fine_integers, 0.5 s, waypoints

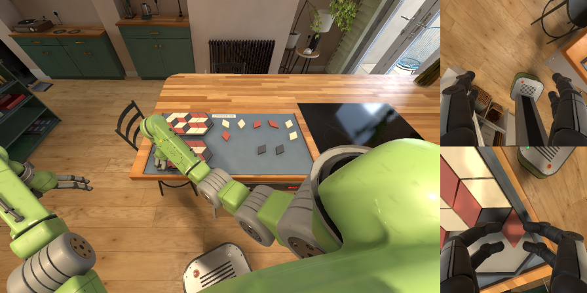R 569 13 43, 0 0 -100, -58 82 0, 30, tips 19 -24 131, 18 22 132, -18 22 131, -18 -24 132. L 508 382 153, 0 0 -100, 29 -96 0, 126, tips 18 74 147, 18 -74 147, -18 -74 147, -18 74 147. Base. Head -25 53. Camera 102 -29 710, 55 -25 -80, -42 -91 0
56853,1330,4313,-9528,29895,-52,3022,1918,-2392,13072,1842,2229,13174,-1842,2226,13112,-1842,-2388,13168,50763,38215,15299,31066,4654,-7,12610,1842,7400,14658,1842,-7407,14654,-1842,-7407,14654,-1842,7407,14654,0,0,0,-4307,9181

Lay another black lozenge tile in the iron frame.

53115,-16122,6125,-17195,26303,-32,4635,1818,-3111,13133,1842,3154,13073,-1842,3066,13107,-1842,-3130,13064,50746,38173,15324,31068,4655,-9,12610,1842,7400,14657,1842,-7408,14653,-1842,-7408,14654,-1842,7407,14654,9,10,2,-4303,9180
